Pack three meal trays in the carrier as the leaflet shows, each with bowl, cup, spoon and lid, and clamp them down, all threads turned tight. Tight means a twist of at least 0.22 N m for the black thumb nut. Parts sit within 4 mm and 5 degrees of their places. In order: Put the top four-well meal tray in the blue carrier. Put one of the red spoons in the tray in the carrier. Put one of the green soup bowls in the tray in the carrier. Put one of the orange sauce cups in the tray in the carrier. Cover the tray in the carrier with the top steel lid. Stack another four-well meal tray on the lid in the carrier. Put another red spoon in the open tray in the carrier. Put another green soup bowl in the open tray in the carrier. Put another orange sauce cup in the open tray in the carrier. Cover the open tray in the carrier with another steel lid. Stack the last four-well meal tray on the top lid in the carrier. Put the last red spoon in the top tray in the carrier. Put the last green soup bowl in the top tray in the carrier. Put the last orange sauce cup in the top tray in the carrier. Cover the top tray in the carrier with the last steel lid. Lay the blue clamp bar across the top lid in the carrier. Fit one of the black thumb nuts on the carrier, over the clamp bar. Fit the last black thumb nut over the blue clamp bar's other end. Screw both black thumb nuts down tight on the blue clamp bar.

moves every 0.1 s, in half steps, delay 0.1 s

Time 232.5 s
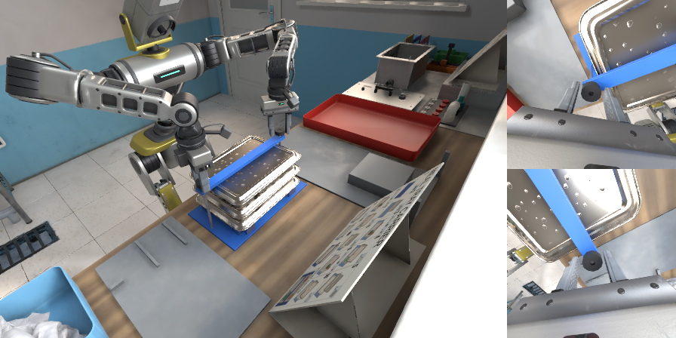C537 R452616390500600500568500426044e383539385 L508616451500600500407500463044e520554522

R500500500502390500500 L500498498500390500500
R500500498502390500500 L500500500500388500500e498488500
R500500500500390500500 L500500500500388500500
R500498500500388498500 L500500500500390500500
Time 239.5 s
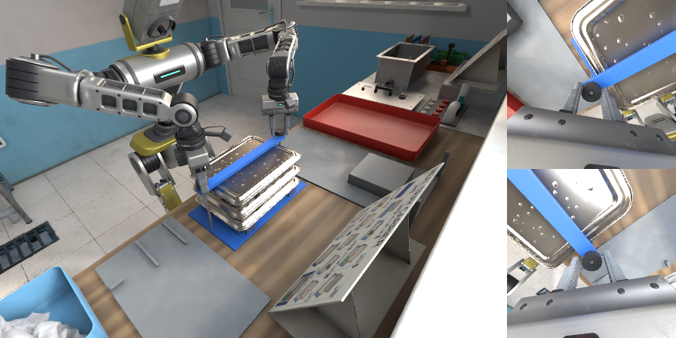C537 R452616390500600500538500408044e383539385 L508616451500600500400500495044e520556522

L500500500
R500500500500492500500 L500500500500492500500
R500500500500454500500 L500500502500454500500
R500500500500412500500e497510496 L500500502500412500500
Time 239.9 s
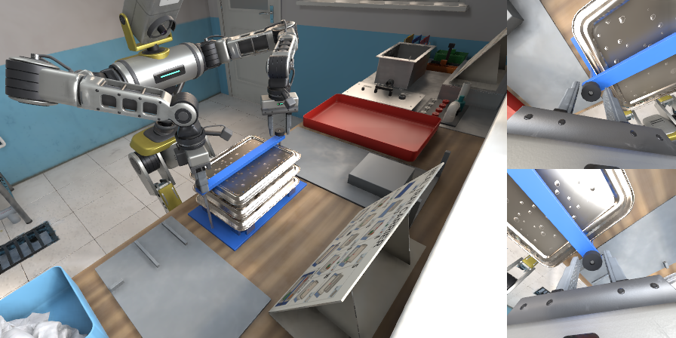C537 R452616390500600500545500411044e383539385 L508616451500600500401500489044e520555522

R500500498500392500500 L500500500500392500500
R498500498500390500500 L500500500500390500500e498490500
R500500500500390500500 L500500500500390500500
R500500502500388500500 L500500500500390500500e498488500
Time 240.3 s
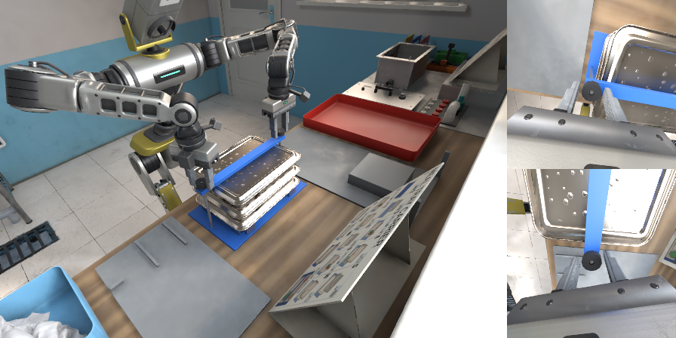C537 R452616390500600500598500479044e382543383 L508616451500600500447500415044e520554522

R500500500500388500500 L500500500500390500500
R500500500500390500500 L500500500500390500500e496486498
R500500500500390500500 L500502500500390500500
R500500500500390500500e498508498 L500500500500390500500
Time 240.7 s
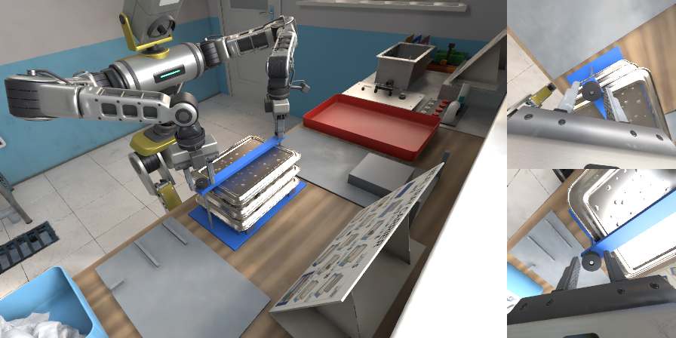C537 R452616390500600500581500558044e382546382 L508616451500600500526500404044e519551522

R500500500500390500500 L500500500500390500500
R500500500500390500500 L500500500500390500500e496488498
R500500500500388500500 L500500500498390500500
R500500500500388500500 L500498500498388500500e496486500
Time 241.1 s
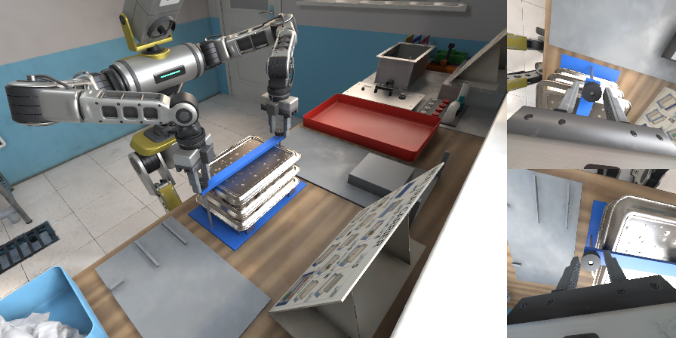C537 R452616390500600500511500599044e381549381 L508616451500600500589500454044e518549522

R500500500500390500500 L500500500500388502500
R500500500500390500500 L500500498500390502500e496486498
R500500500500390500500 L500500500500390500500
R500500500500390500500 L500500500500390500500
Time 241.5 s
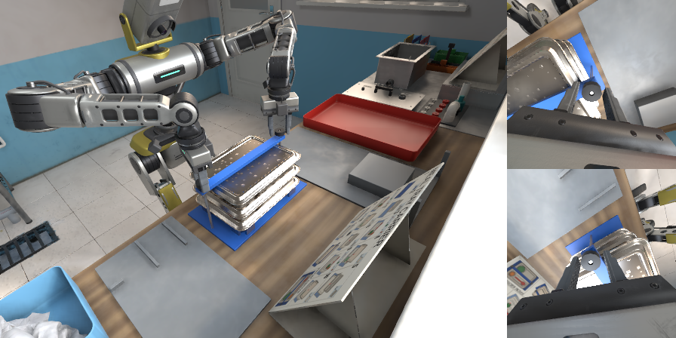C537 R452616390500600500434500575044e381551380 L508616451500600500594500535044e518547521

R500500500500388500500e500506500 L500500500500390500500e494486497
R500500500502388500500 L500500500500390500500
R500500500500390500500 L500500500500390500500e493482495
R500500500500390500500 L500500500500390500500
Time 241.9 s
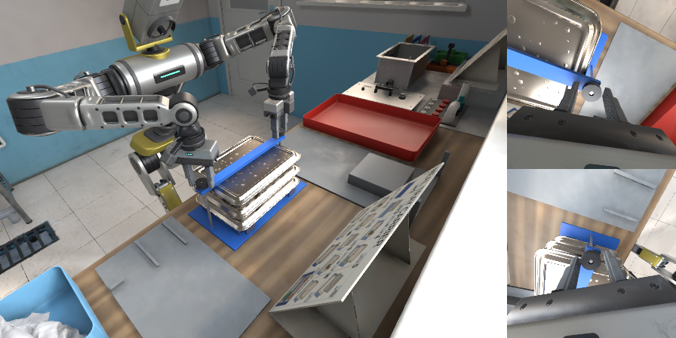C537 R452616390500600500401500512044e381553380 L508616451500600500547500588044e517545521

R500500500500390500500 L500498500500390500500
R500500500500390500500e500506498 L500500500500390500500e492482499
R500500500500388500500 L500500500500390500500
R500500500500388500500 L500500500500390500500
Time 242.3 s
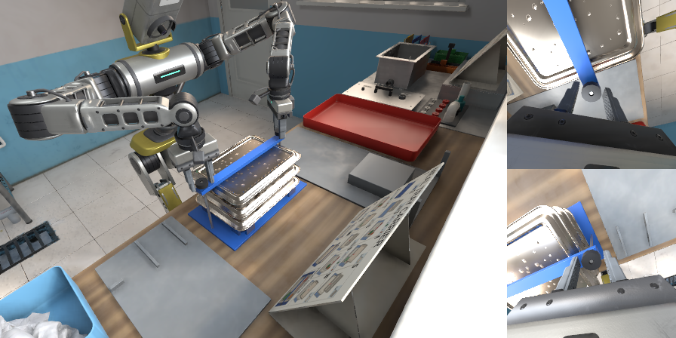C537 R452616390500600500424500435044e381555380 L508616451500600501466500594044e515541520

R500500500500390500500 L500500500498390500500e490480497
R500500500500398500500 L500500500498398500500
R500500500500436500500 L498500500500436500500
R500502500500476500500 L500500500500476500500
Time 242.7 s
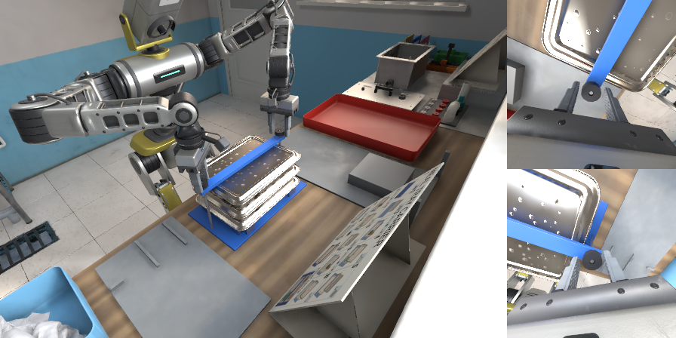C537 R452616390500600500491500400044e381557379 L508616451500600500411500545044e513537519

hold
R500500500
R500500500500502500460 L500500500500502500460
R500500500500502500460 L500500500500502500460
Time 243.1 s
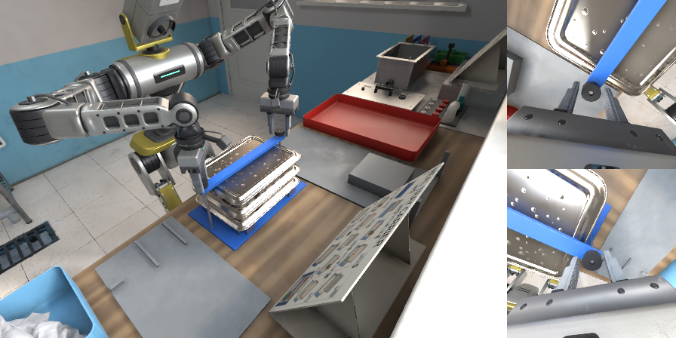C537 R452616390500600500495500400033e380557379 L508616451500600500409500541040e513537519

R500500502500500500467 L500500500500500500460
hold
R500500502500508500500e502490502 L500500500500508500500
R500500502500546500500 L500500500500546500500
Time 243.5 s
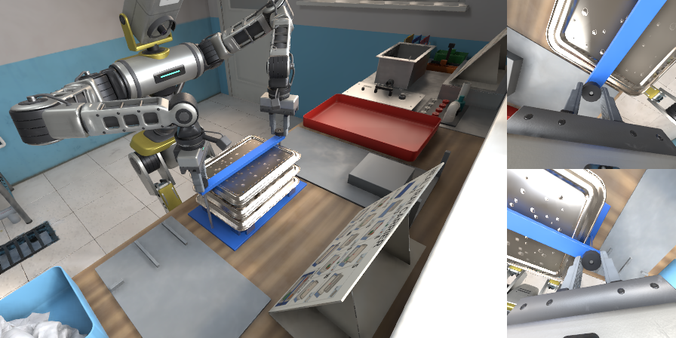C537 R452616390500600500494500400033e380557379 L508616451500600500409500541032e513537519

R500500502500586500500 L500500502500588500500e506512503
R500500502500608500500 L500500502500606500500
R500500502500612500500 L500500500500610500500
R500500502500610500500 L500500500500610500500e508516503
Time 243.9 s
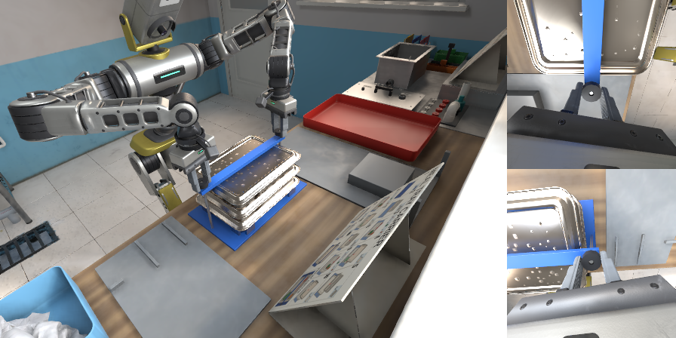C537 R452616390500600500435500424033e381555380 L508616451500600500452500588032e514539520

R500500500500610500500 L500500500500610500500
R500498500500612500500e502488502 L500500500500612500500
R500498500500612500500 L500500500500612498500
R500498502500610500500 L500500500500610498500
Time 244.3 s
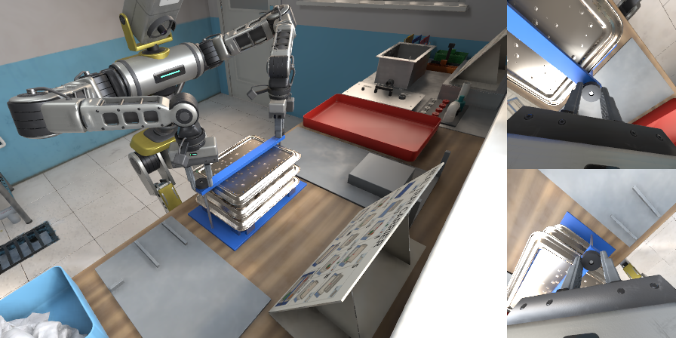C537 R452616390500600500400500507033e381553380 L508616451500600500542500591032e517544521

R500498502500610500500e501488504 L500500500500610500500e504512500
R500498502500612500500 L500500500500610500500
R498498502500612500500 L500500500500612500500
R498498502500610500500e501486504 L500500500500612498500e504510499
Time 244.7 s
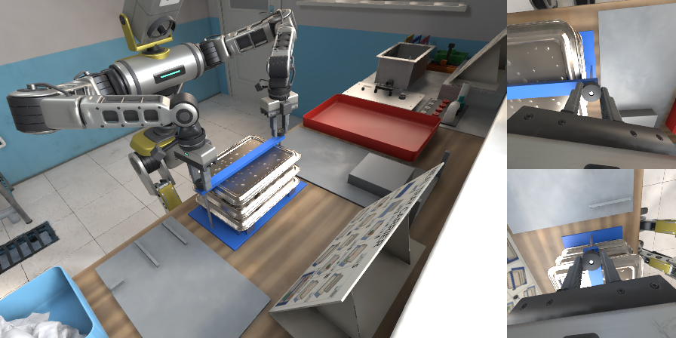C537 R452616390500600500430500572033e381552380 L508616451500600500592500540031e517546522

R498498502500610500500 L500500500500610498500
R498498502500612500500 L500500500500610498500
R498498502500612500500 L500500500500610500500e502508500
R498498502500610500500 L498498500500612500500
